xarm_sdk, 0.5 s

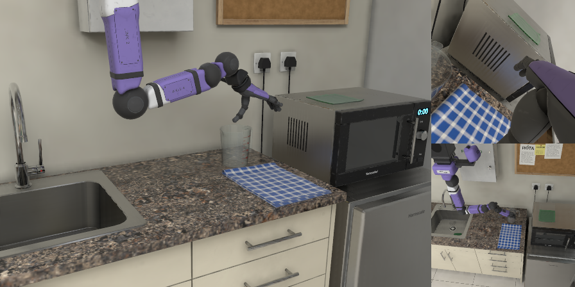R 460 32 1118, 10 3 -99, 99 6 10, 93, tips 15 -37 105, 22 130 99, 4 132 103, -12 132 99, -32 124 77. Base. Camera -381 -1162 1451, 48 83 -28, 87 -50 1
arm.set_servo_cartesian([460.5, 32.3, 1118.5, 174.0, -1.2, 93.4])
arm.set_gripper_position(850)
arm.move_thumb(14.7, -37.0, 104.9)
arm.move_index(21.8, 130.5, 98.7)
arm.move_middle(3.9, 132.1, 102.7)
arm.move_ring(-12.4, 132.3, 99.0)
arm.move_little(-31.9, 124.0, 76.5)
base.move(0.0, 0.0, 0.0)

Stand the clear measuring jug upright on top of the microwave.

arm.set_servo_cartesian([445.4, 49.1, 1094.7, 163.8, -19.2, 87.3])
arm.move_thumb(15.1, -37.7, 104.1)
arm.move_index(21.7, 130.5, 98.6)
arm.move_middle(3.9, 132.1, 102.6)
arm.move_ring(-12.4, 132.3, 100.0)
arm.move_little(-31.4, 124.1, 76.1)
base.move(0.3, 0.0, 0.0)
